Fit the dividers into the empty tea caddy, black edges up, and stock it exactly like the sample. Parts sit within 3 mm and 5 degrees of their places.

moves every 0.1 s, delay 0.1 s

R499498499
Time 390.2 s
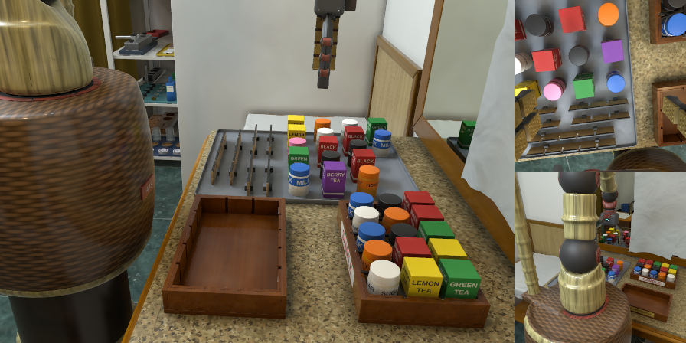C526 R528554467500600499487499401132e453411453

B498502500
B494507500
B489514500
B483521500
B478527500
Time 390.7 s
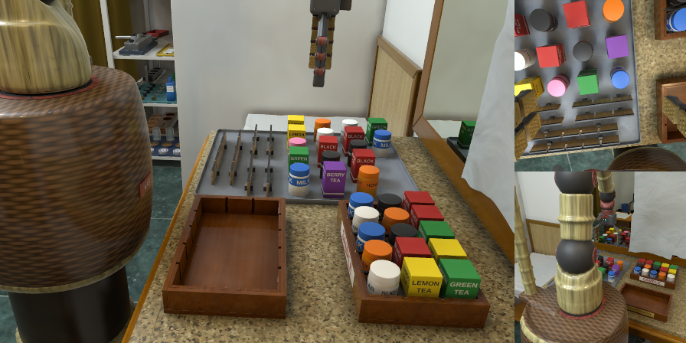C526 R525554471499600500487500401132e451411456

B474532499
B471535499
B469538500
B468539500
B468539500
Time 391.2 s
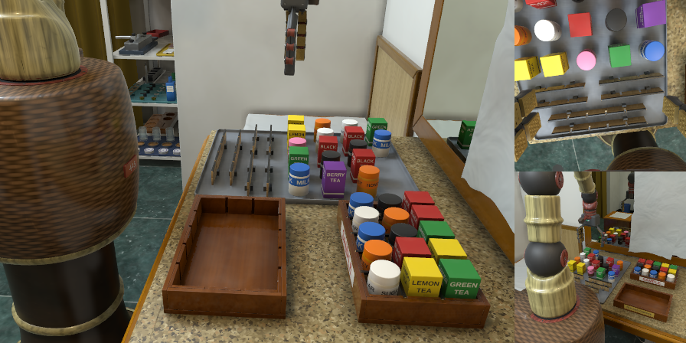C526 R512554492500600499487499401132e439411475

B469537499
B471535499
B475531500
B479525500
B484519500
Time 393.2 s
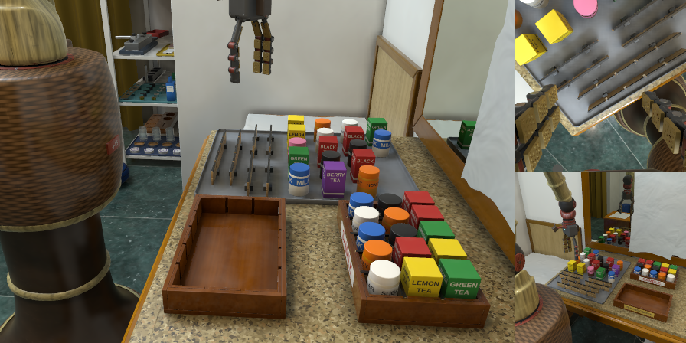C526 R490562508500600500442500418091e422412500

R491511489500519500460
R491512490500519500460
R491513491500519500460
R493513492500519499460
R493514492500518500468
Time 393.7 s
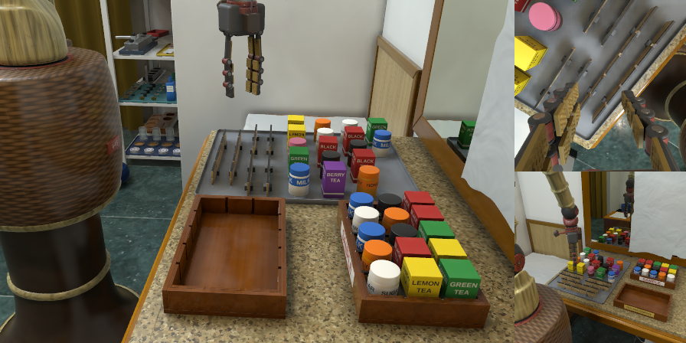C526 R486570503500600500417500444045e424414498

R494515493500518500500
R495516494500519500500
R496516495500519500500
R496516496500519499500
R497516497500519499500
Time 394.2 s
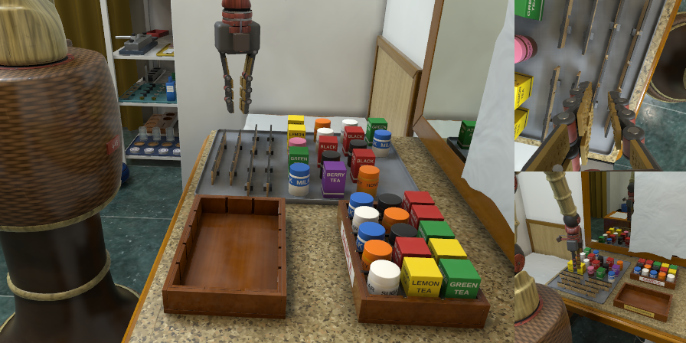C526 R484579500500600500403500476018e429419497

R498515498500518500500
R499513499500514500500
R499510499500510499500
R498505499500505499500
hold
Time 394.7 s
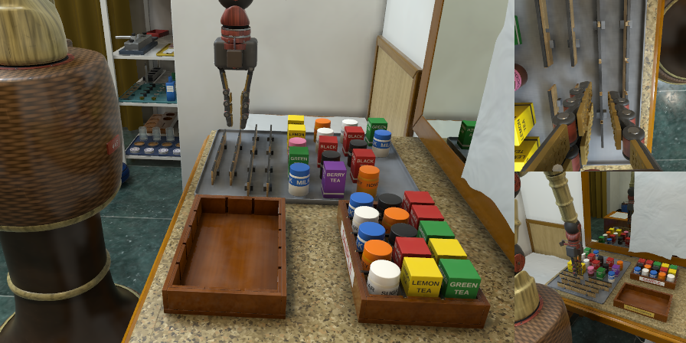C526 R484587500500600500400500503018e435424497

hold
R499498499500500500500
hold
R500500499
R499508498
R499517496
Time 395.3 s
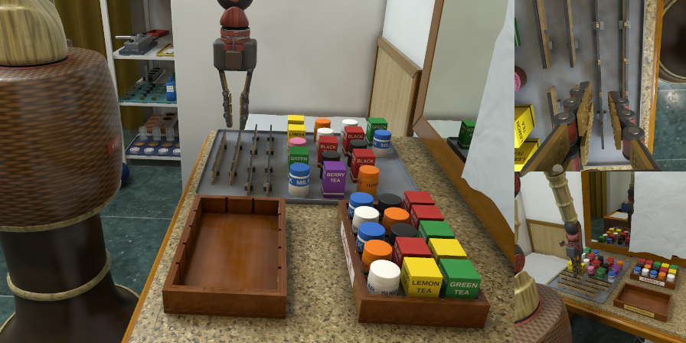C526 R484587500500600500400500503018e435424497

R499528493
R500533493500500500482
R499527495
R499516498
R497506499
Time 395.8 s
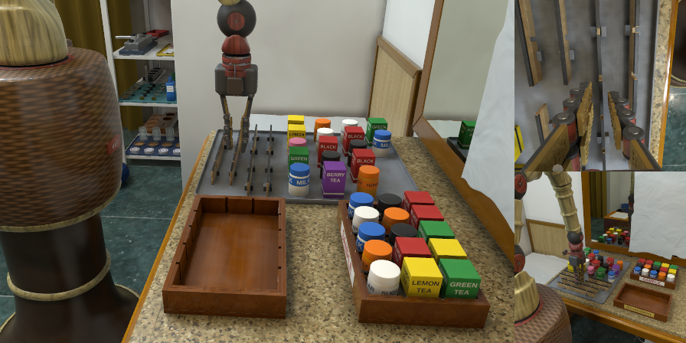C526 R484601497499600500400499503018e445434496

hold
R499498499
hold
hold
hold
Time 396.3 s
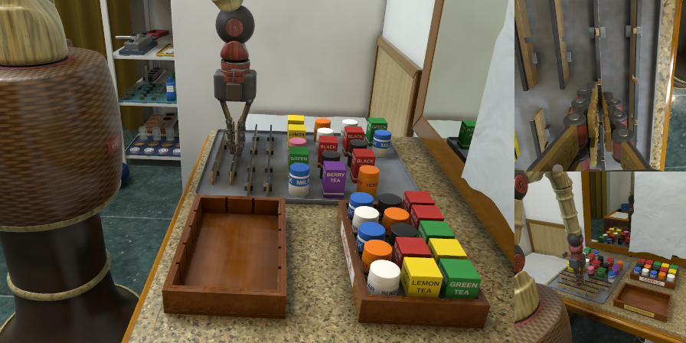C526 R483603497500600500400500503003e446436496

hold
R498497499
hold
R499497499
hold
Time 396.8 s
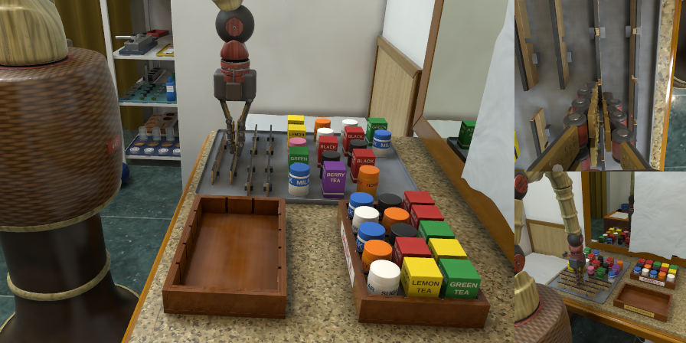C526 R483603497500600500400500503003e446435496

hold
R499490500
R498481499
R498470495
R499464489
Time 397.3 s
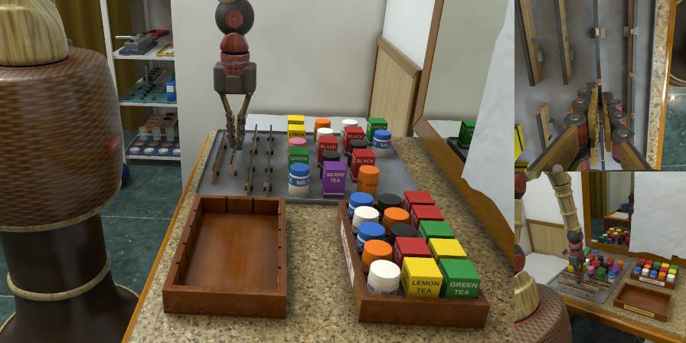C526 R483598497500600500400500503003e443432496

R502467475
R504476461
R504487450
R505494445
R506498444
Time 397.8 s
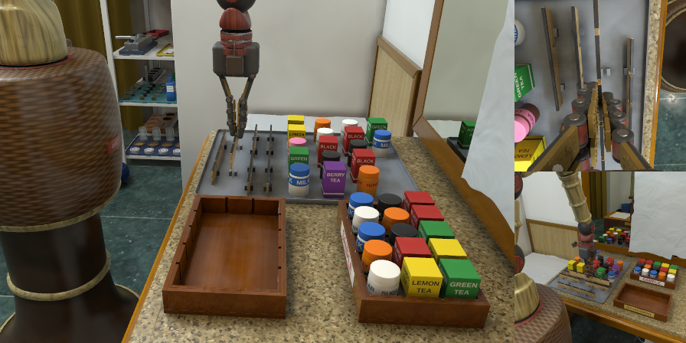C526 R486585475500600501400500503003e435424483

R505499444
R505499444
R505499444
R505499444
R505499444
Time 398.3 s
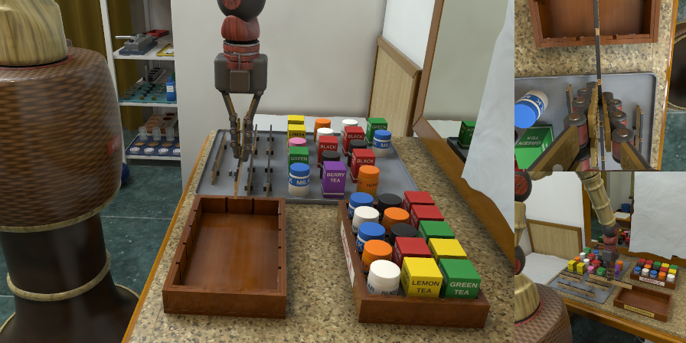C526 R489585448500600501400500503003e436427470

R505499444
R506499444
R506499444
R505500447
R504501454
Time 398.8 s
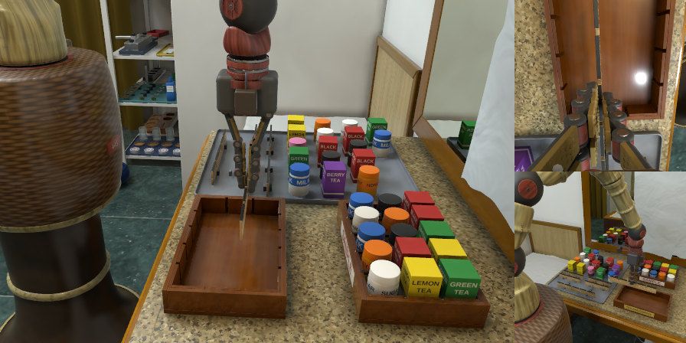C526 R492585418500600501400500503003e436432454

R504503463
R502505477
R501505488
R500502496499500499500
hold
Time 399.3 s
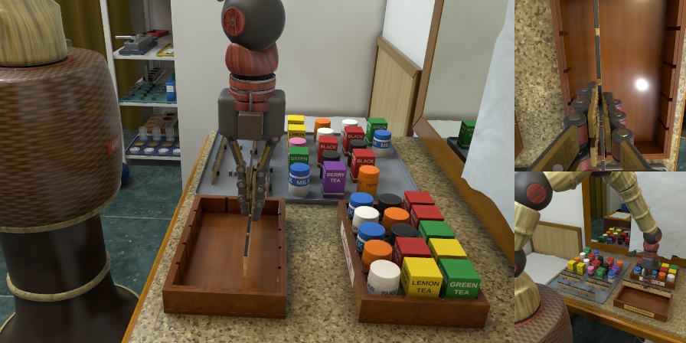C526 R494588403500600500400500503003e438439444

hold
hold
hold
R500499502
hold
R499498502
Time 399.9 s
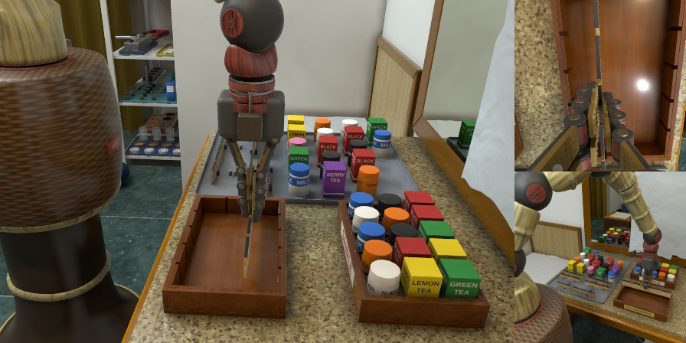C526 R494589403500600500400500503003e438439444

R499498502
hold
hold
R498503500
R497508500
R497510500
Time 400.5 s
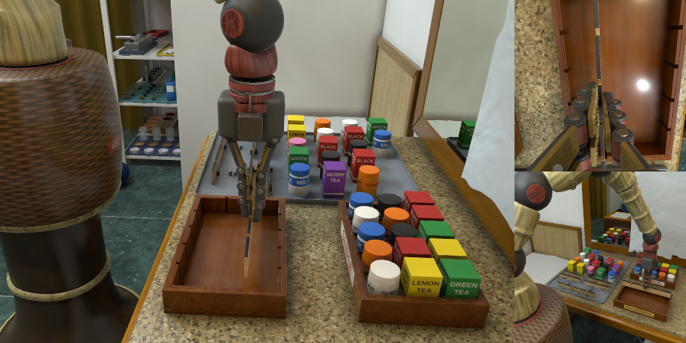C526 R494589403500600500400500503003e438439444

R498508500499500500500
R498506501
R499504502
R499501501
hold
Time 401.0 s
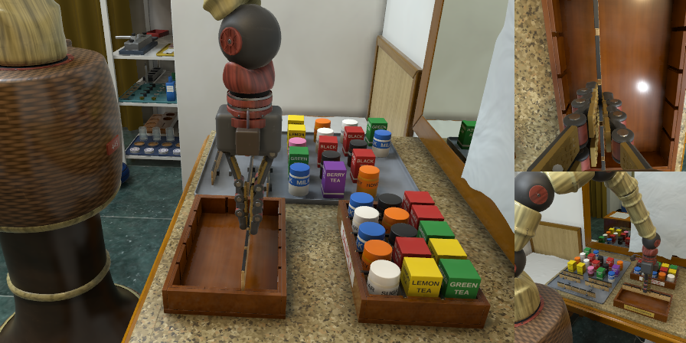C526 R493594403500600500400500503003e439442443

hold
hold
R499503501
R499509501
R499513501
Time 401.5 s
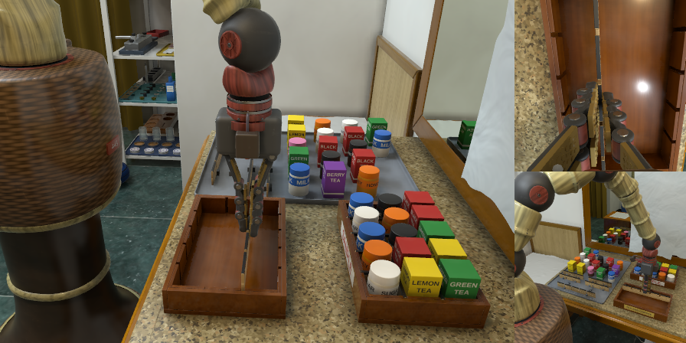C526 R493596403500600500400500503003e440443442

R500512501
R499509501
R499505501
hold
hold
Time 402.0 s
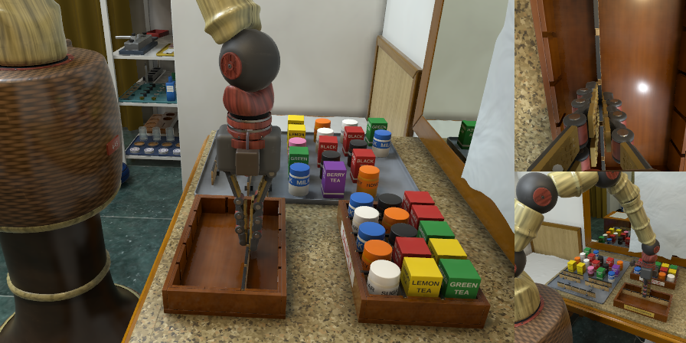C526 R493602403500600500400500503003e442448441

hold
hold
R499498501500500500512
hold
hold
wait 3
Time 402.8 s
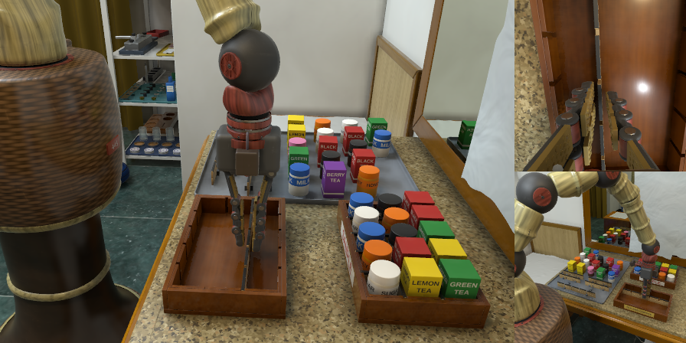C526 R493602403500600500400500503017e442447441

hold
hold
R499491501
R499483502
R499475504
R497472510
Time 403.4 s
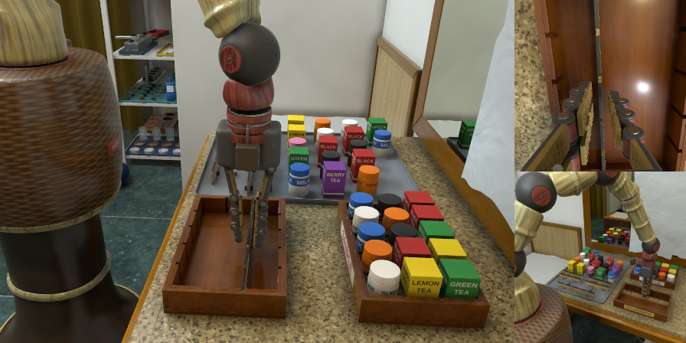C526 R493597403500600500400500503018e440443442

R495473523
R491480538
R490488548
R490495552
R489499553
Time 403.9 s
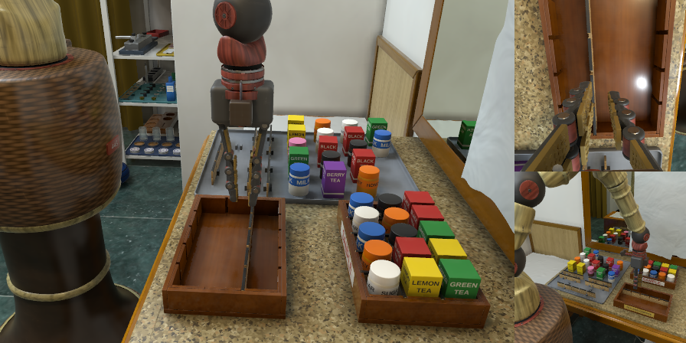C526 R490587420500600499400501503018e436432455

R489499552
R489498552
R489498553
R489499553
R489499552
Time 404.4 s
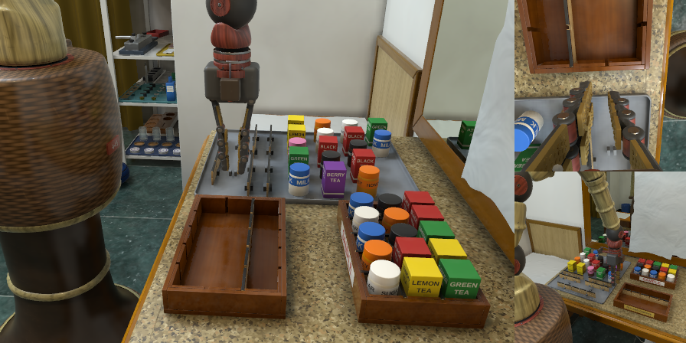C526 R484587446500600499400500503018e434427467

R489499552
R489499552
R489499552
R490499552502500500500
R489499552
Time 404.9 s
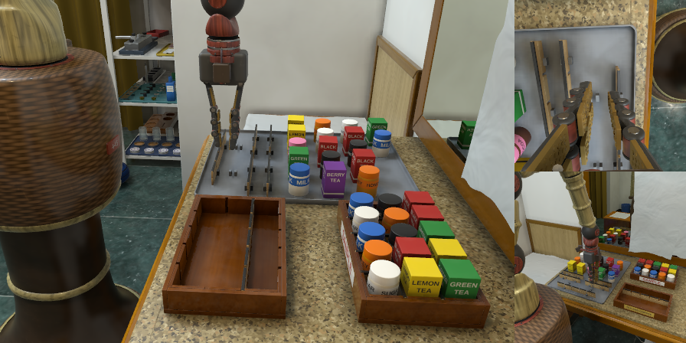C526 R479587474500600498400501503018e432424483

R490500549
R492504541e507502523
R494507532
R496509519
R497509508
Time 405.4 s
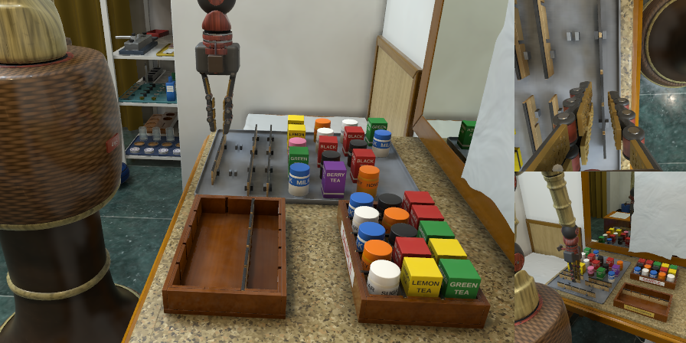C526 R474589498500600499400500503018e433423497

R499504502501501500500
R500500500
hold
hold
hold
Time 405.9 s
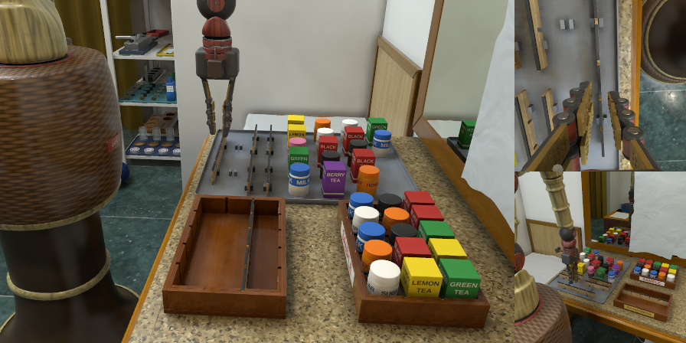C526 R473592501500600500400500504018e434425498

hold
R499499497
hold
hold
hold
R499504497
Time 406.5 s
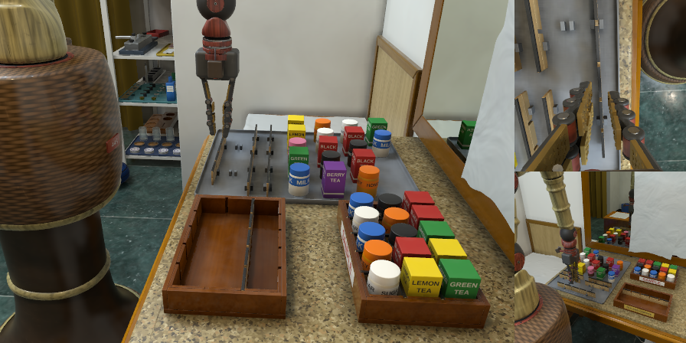C526 R473592500500600500400500504018e435425498

R499511494
R499518492
R499522493500499500482
R499518496
R499510498500500499500
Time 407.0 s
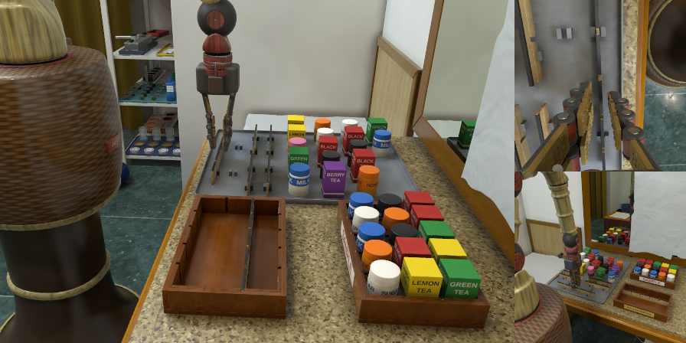C526 R474601498499600500400499503018e440431496

R498503499
hold
hold
hold
R499492499
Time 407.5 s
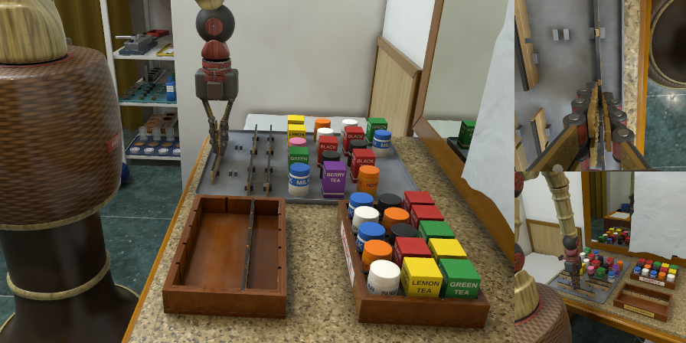C526 R473603497500600500400500503003e442433496

R499484499
R498476498
R498472494
R500470484
R501472473
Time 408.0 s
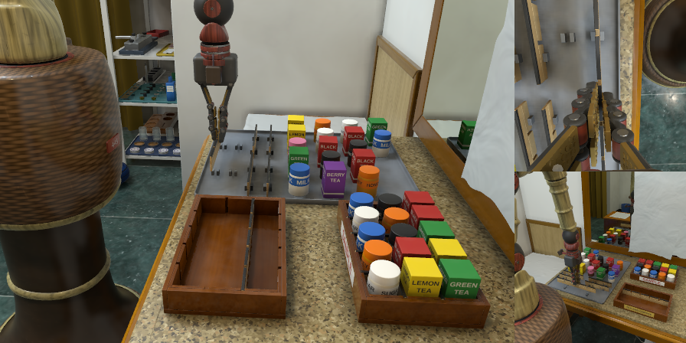C526 R473593496501600500400501503003e436426495

R503480460
R502490451
R503496447
R503498447
R503498447
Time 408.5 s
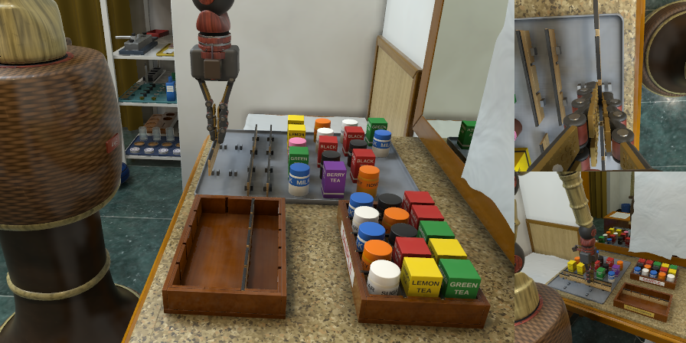C526 R476586469501600501400500503003e430422479

R502499447
R503499447
R503499447
R503499446
R504499446
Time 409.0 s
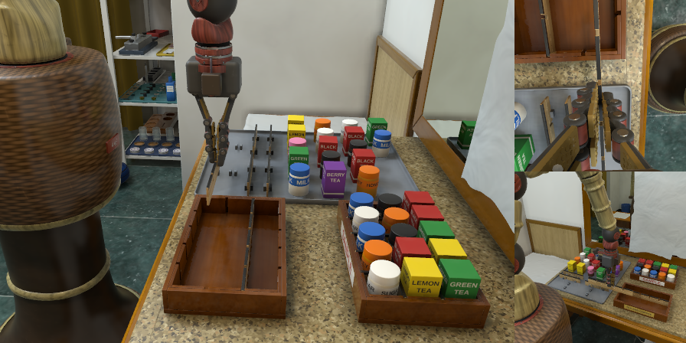C526 R477586444500600501400500503003e430424467

R503500447
R503500448
R504500448
R503501451
R502505459
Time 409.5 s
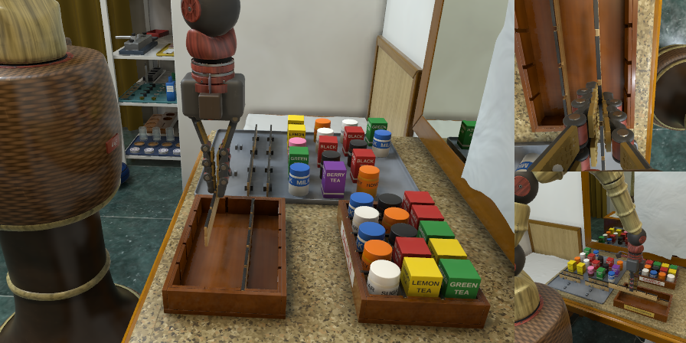C526 R480586415500600501400500503003e430430451

R502508469
R501509482
R501508493
R500504499
R499500501
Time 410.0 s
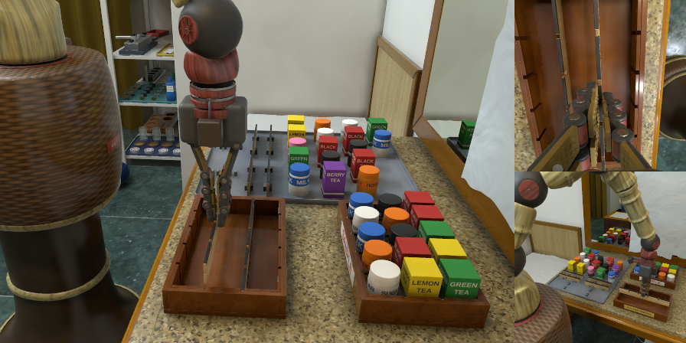C526 R481591403500600501400500503003e432436442

hold
hold
hold
hold
R500498502
R499498503
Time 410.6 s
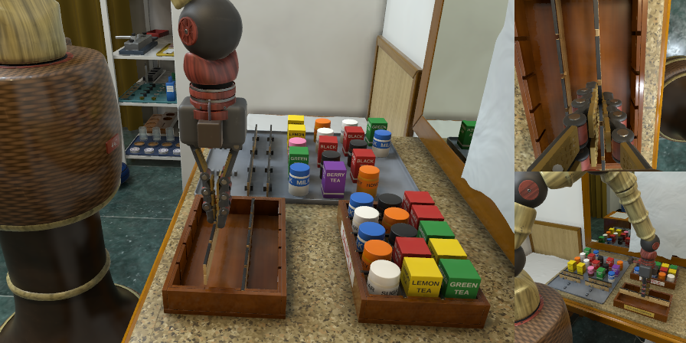C526 R481591403500600500400500503003e432436442

hold
hold
hold
R500502501
R500506501
R499508501
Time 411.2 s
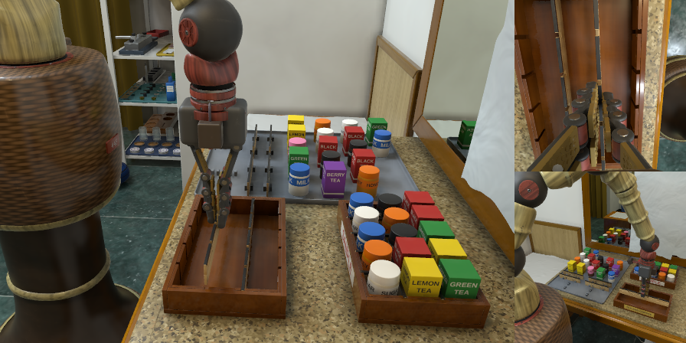C526 R481592403500600500400500503003e432437442

R499506501
R499502501499500500500
hold
hold
hold
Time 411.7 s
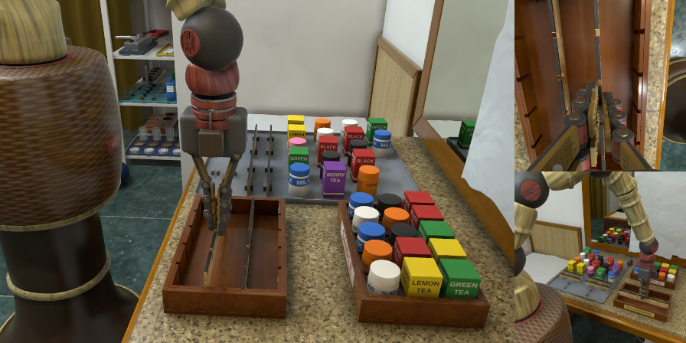C526 R481595403500600500400500503003e434439442

hold
R499503501
R499508501
R499512501
R500512501
R500509501
